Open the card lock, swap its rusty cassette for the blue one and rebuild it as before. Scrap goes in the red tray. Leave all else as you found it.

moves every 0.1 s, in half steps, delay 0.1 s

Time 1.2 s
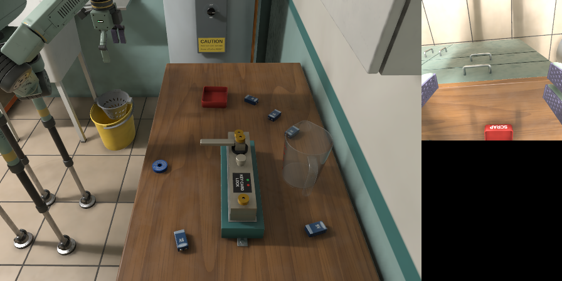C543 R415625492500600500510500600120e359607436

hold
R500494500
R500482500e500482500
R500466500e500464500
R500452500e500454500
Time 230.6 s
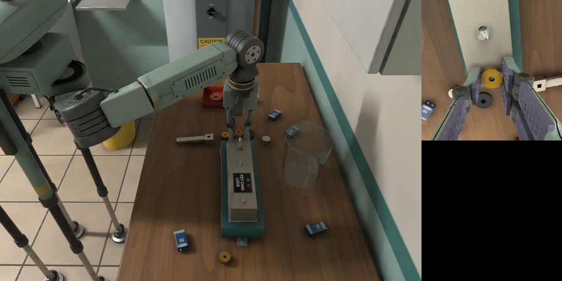C543 R514645415500600500403500526024e434601376

R497500499500574500500
R498500501500540500500
R498498501501516502500
hold
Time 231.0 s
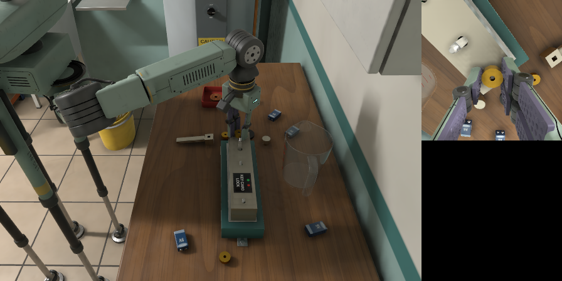C543 R514645415500600500424500565023e433597378

hold
R500498500500500500513
hold
hold
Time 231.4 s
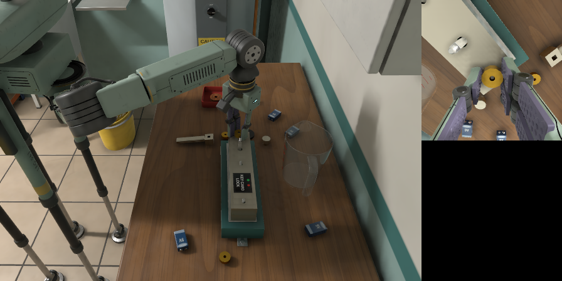C543 R514645415500600500424500565025e433597378

hold
R500502500
hold
R500498500
R500480500
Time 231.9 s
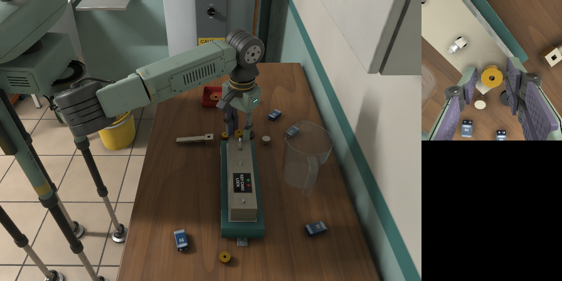C543 R514645415500600500425500566036e433597378

R500460500
R499446496500492500500
R498444488500478500500
R495456462500446500500
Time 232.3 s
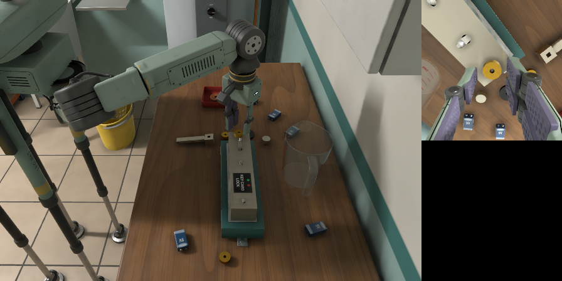C543 R514638415500600500423500564036e433594380

R491474436500414500500
R487488418500398500500
R486496414500392500500
R487504416500392500500e489542470
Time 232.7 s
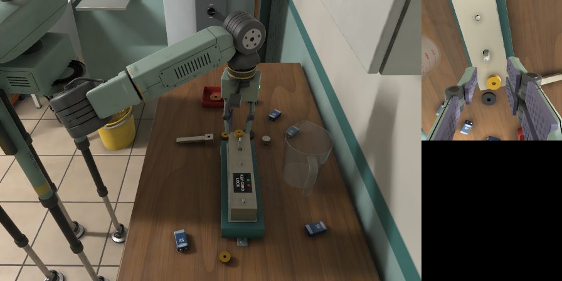C543 R512631403500600500401500514036e430597377

R487510416498392501500e489542472
R489512416498394501500
R488514414498390501500
R487516416500392500500
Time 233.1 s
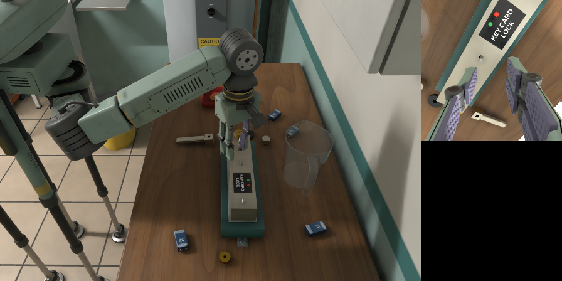C543 R510632385500600500421500439036e428606370

R487516418500394500500e475508487
R488518420497392499500e477504488
R488522420497390499500e482510489
R488532422500392500500e482508491
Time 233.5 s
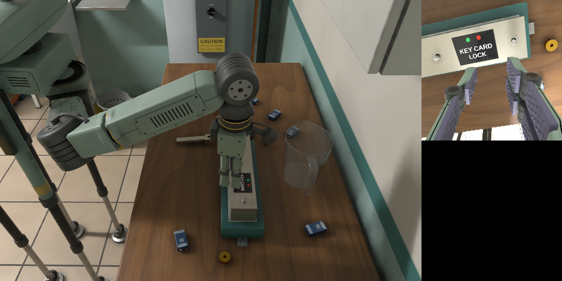C543 R507636367500600500488500401036e423609367

R489540424500394500500e482514489
R490546432499394498500e484514488
R489554436497390499500e483518486
R491558438497390499500e488524487
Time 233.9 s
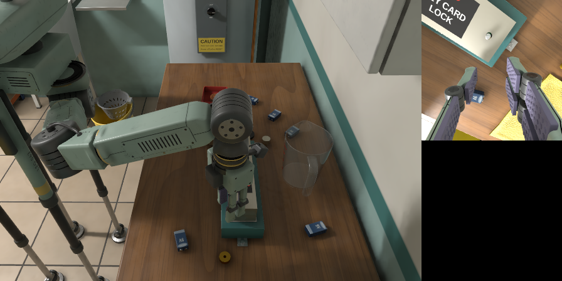C543 R504644351500600501562500422036e420612365

R492560442500394500500
R492552452500412500500
R494538468498438501500
R497518484498468501500
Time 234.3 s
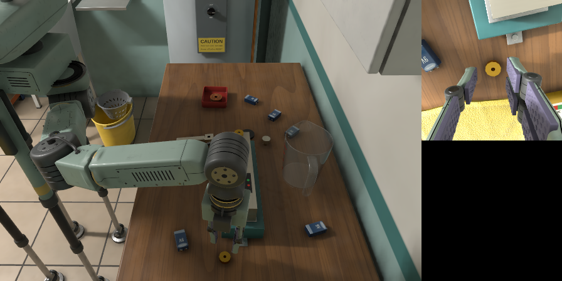C543 R503656339500600501599500484036e419619362

hold
R500500500499498498500
hold
R500500500500500500500
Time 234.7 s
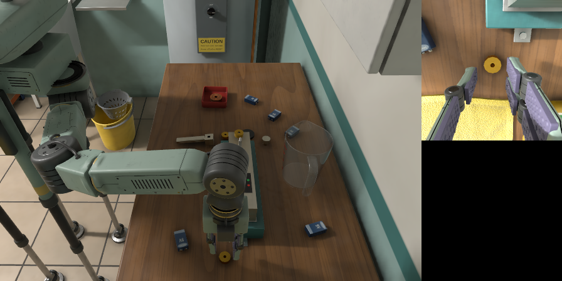C543 R502658337500600500600500499036e418620362

hold
hold
R500512500
R502526499
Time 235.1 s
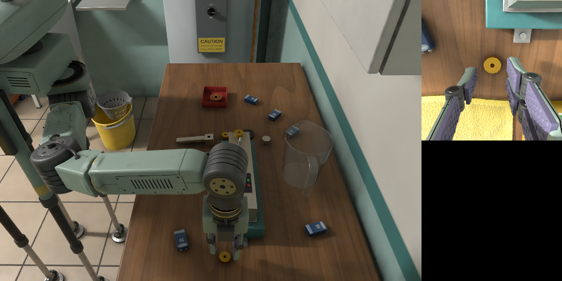C543 R502659337500600500600500499036e418620362

R504538499
R503538501
R501532502
R500522500500498500481
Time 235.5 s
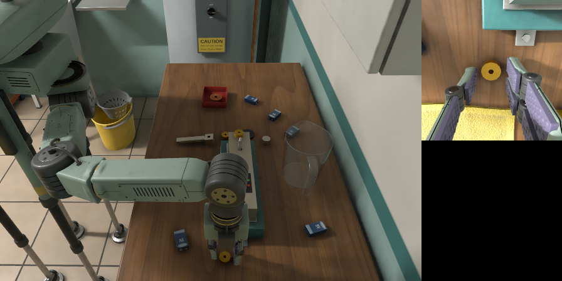C543 R503665337500600500600500499036e418623361

R500510500
R500504500500502500500
R500500500
hold
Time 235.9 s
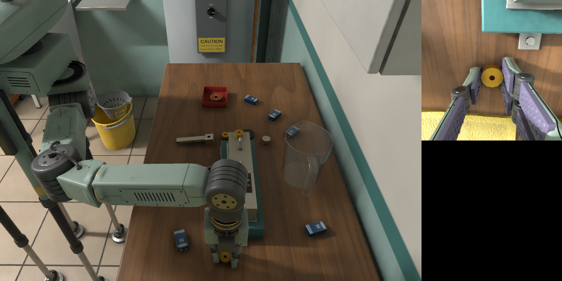C543 R503668337500600500600500499024e417625360

hold
R500482500500496500500
R501460504500490500490
R507432517500466500500
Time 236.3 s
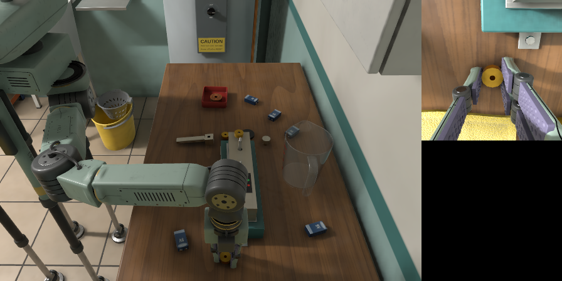C543 R503667337500600500600500500023e417624360

R515416529500442500500
R521410540498428501500
R522410545498424501500
R525416555500424500500
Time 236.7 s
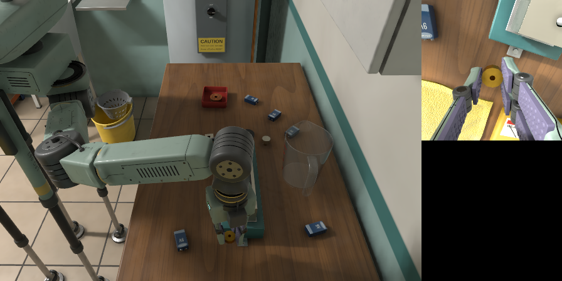C543 R505651342500600500594500535023e422616364

R530430562500426500500
R530460564500434500500
R528492556500448500500
R518516536501466502500
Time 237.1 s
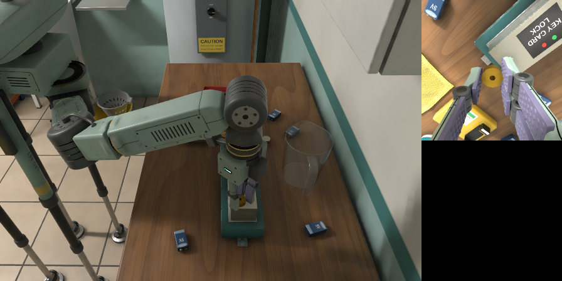C543 R511636354500600500563500578023e429610369

R507528515501484502500
R501520504502494499500
hold
hold
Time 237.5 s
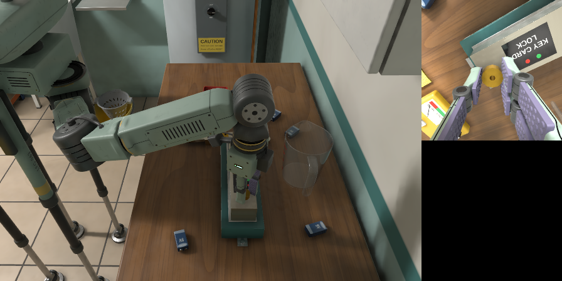C543 R514641359500600500549500587023e430612369

hold
R500504500
R500508500
R499512498
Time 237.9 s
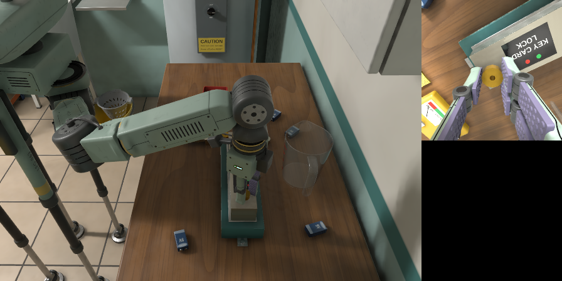C543 R514641359500600500549500587023e430612369

R499510498
R500510500
R500514500
R500500500
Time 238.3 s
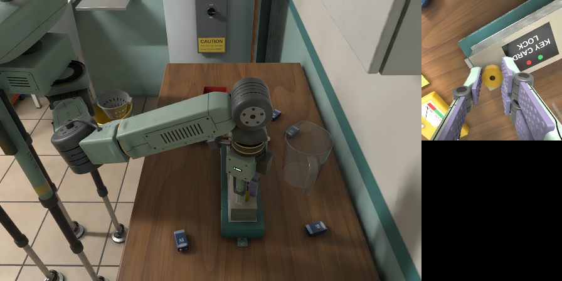C543 R514642359501600500549500587023e429613369

hold
hold
R500500500
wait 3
R500504500
R500506500
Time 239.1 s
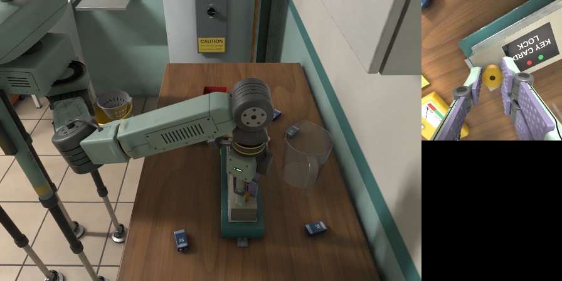C543 R514642359500600500549500587023e430613369

R500508500
R500506500
R500504500
R501506502
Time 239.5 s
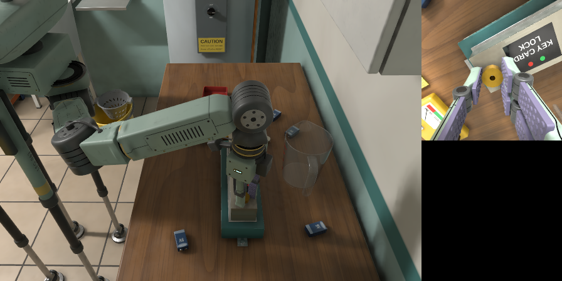C543 R514643359500600500549500587023e429613368

R503506501
R503506501
R503508501
hold
hold
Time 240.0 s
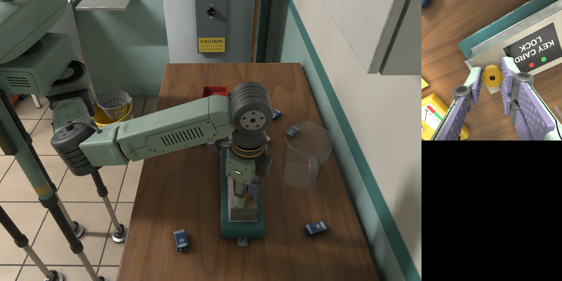C543 R513644359500600500549500587023e429614368

hold
R502508499
hold
R501508502
R501508504
R503508503
hold
R505506503
hold
R504508501
R506508498
hold
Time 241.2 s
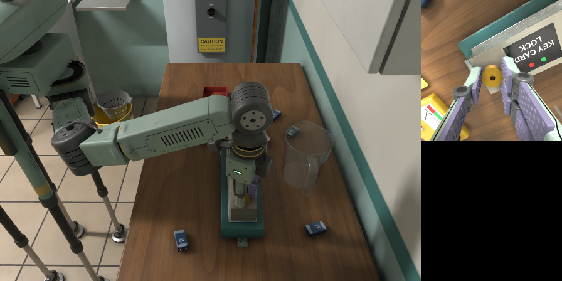C543 R513644359500600500549500587023e429614368

R504508499
hold
R501508497
hold
R499508498
R498508501
hold
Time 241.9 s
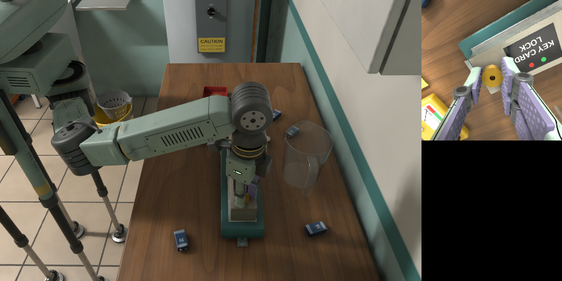C543 R513644359500600500549500587023e429614368

hold
R497508503
R497508505
R499508504
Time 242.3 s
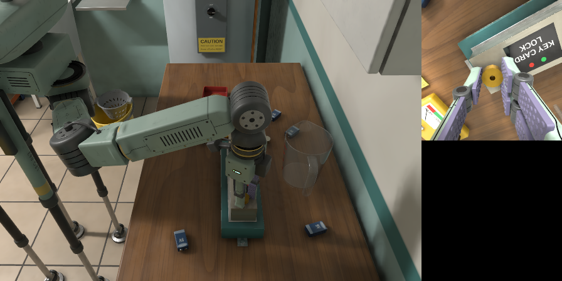C543 R513644359501600500549500587023e428614368

hold
R500506506
R502506508
R504508507
hold
R506506506
R508508506
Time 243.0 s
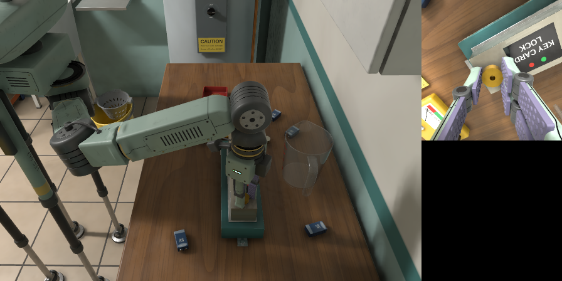C543 R513644359500600500549500587023e429614368

R510508505
R509508503
R507508502
R504508501
R502508499
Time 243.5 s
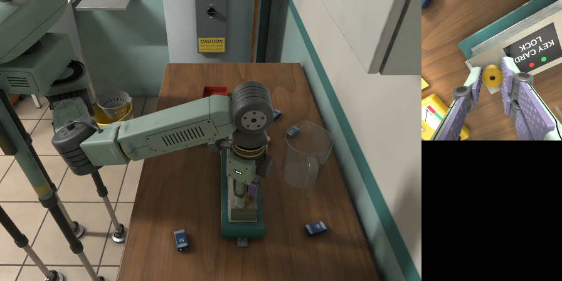C543 R513644359500600500549500587023e430614368

R499508498
R497508499
R496508499
R495508497500502500500
R497508497
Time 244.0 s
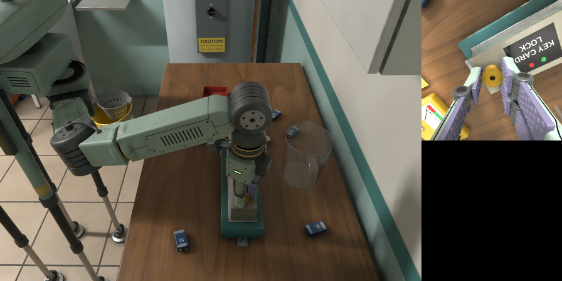C543 R513644359500600500549500587023e429614368

hold
R494508495
hold
R492508494
R491508492
R489508491
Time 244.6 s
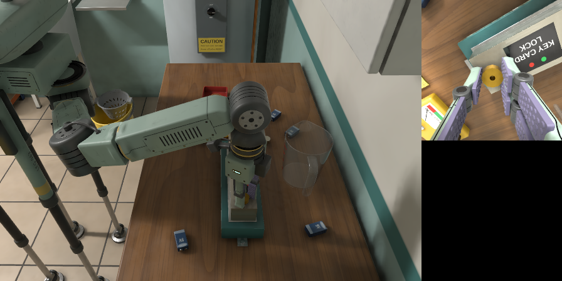C543 R513644359501600500549500587023e428614368

R500500500500500500500
hold
hold
hold
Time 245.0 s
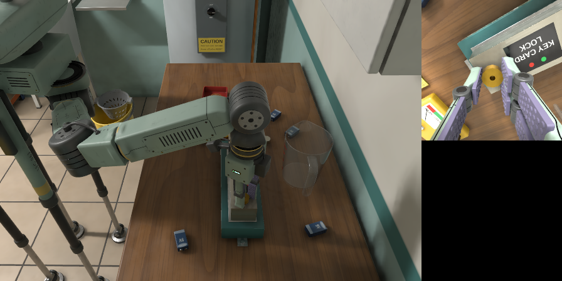C543 R513644359501600500549500587023e428614368

hold
R499500498501516502500
R499500498501536504500
R499500498501566502500
R499500498498592501500
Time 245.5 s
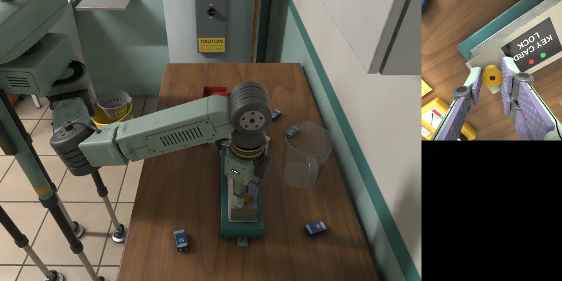C543 R513644359500600500560500580023e429613368

R499500498498606501500
R499500498500608500500
R499500498500608500500
R499500498501610502500
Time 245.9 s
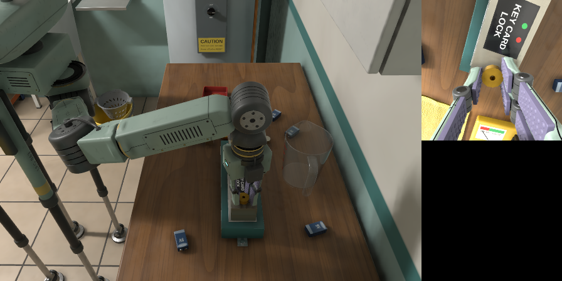C543 R513644359500600500598500522023e428612368

R499500498501608502500
R499500498500606500500
R499500498498610501500
R499500498501610502500
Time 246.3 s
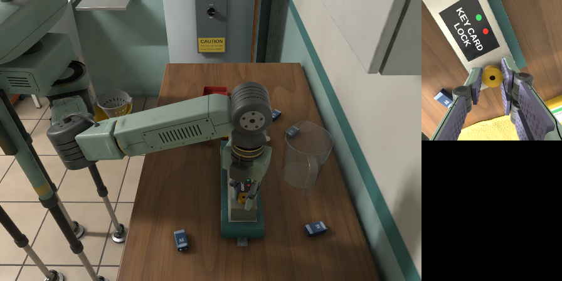C543 R513644359500600501584500445023e427610369

R499500496500608500500
R499500496500610500500
R499500496501608502500
R499500496501610502500
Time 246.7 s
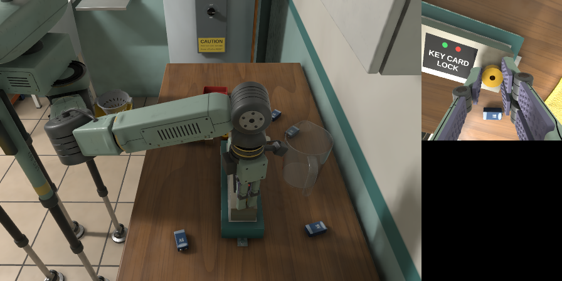C543 R513644360501600500520500402023e427607370

R499500496500608500500
R497500497500608500500
R497500497500610500500
R497500497501610502500
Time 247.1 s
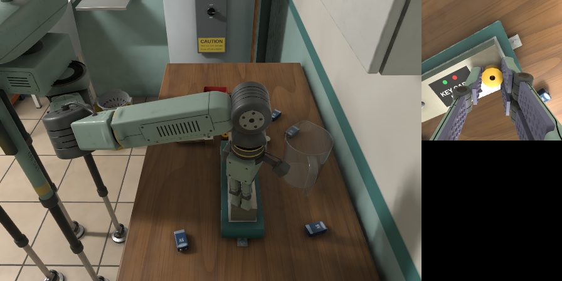C543 R514644359501600500445501417023e426604371

R497500497501608502500
R497500497500610500500
R497500497500608500500e498498501
R497498497500610500500
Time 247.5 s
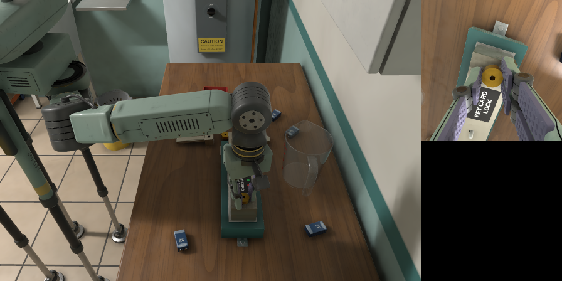C543 R514644359501600500402501481023e426601372

R497498499500608500500
R497498499500608500500e501504497
R497498499501610502500
R497498499500608500500
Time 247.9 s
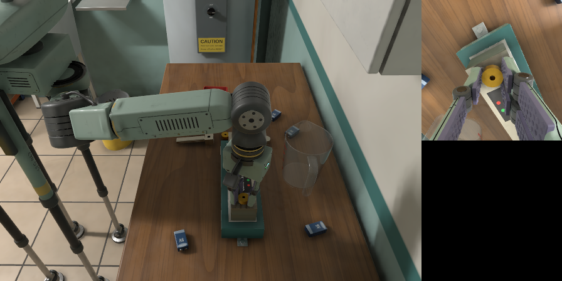C543 R514644359501600500418501557023e426601372

R497498499500590500500
R497498499501564502500
R497498499500536500500
R497498499500514500500
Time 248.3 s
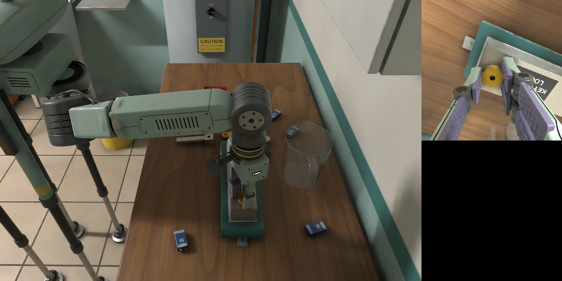C543 R514644359500600500468500595023e425599373

hold
hold
R498498501501486502510
R498498501501466502500
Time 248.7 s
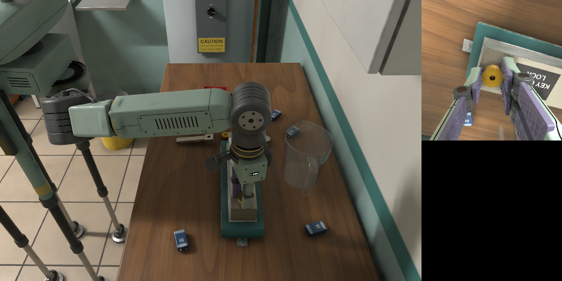C543 R514644359500600500474500597023e425599373

R500500500500434500500
R500502500500404500500
R500500500500390500500
R500500500500390500500
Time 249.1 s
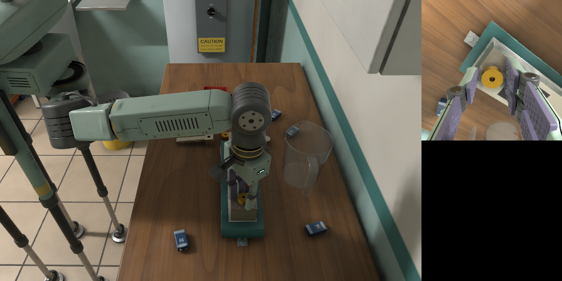C543 R513644359500600500434500575033e426601372

R500500500500390500500
R501500502500388500500
R501500502499386498500
R501500502500386500500
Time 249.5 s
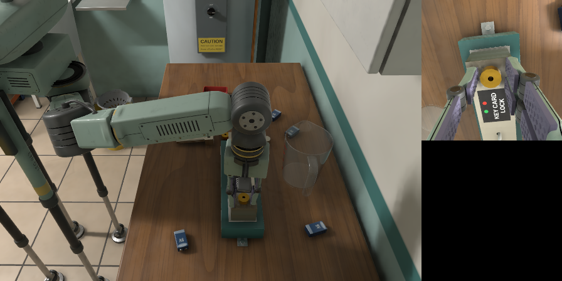C543 R513644359500600500400500504033e426604371

R499500498500388500500
R502502499500386500500
R500502500500390500500
R501500502500388500500
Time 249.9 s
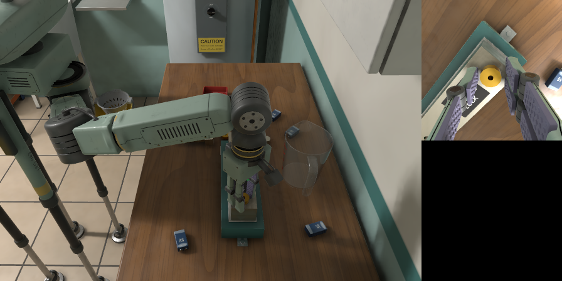C543 R513644359500600500430500429033e427607370

R500500500500386500500
R500500500500388500500
R499500498500390500500
R500500500500388500500
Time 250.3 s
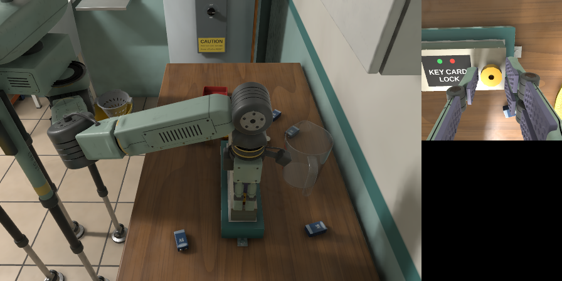C543 R513644359500600500506500400033e428610369

R500500500500386500500
R500500500500388500500
R500500500500388500500
R500500500500388500500e500498500
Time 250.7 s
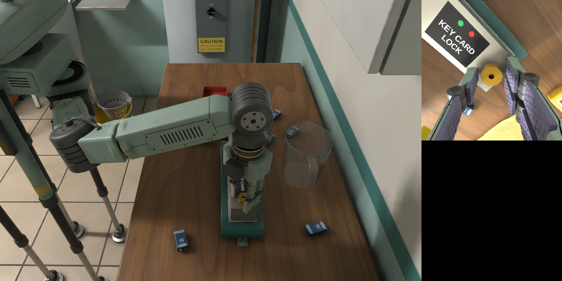C543 R513644359500600500578501437033e429612369

R500500500500388500500
R500500500500390500500
R500502500500386500500
R500500500500392500500
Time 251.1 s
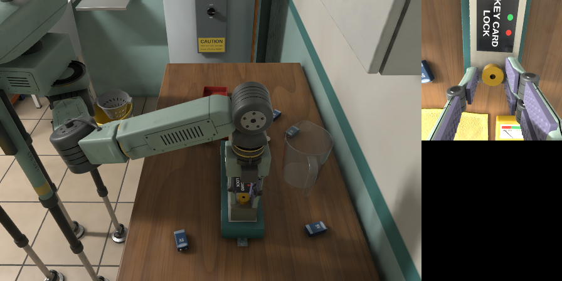C543 R513644359499600500599501514033e429613368

R500498500500410500500
R500498500500434500488
R500500500500472500500
R500502500500510500500
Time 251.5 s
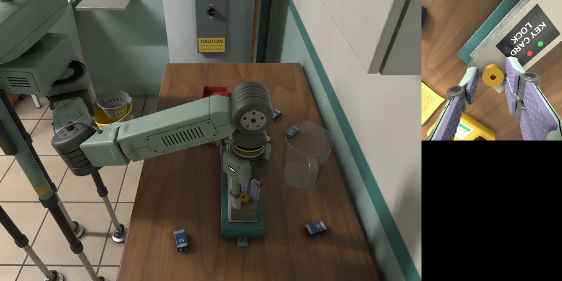C543 R513644359500600500570500572032e429614368

R500502500500556500500
R499502498500594500500
R499502498500610500500
R499502498500612500496
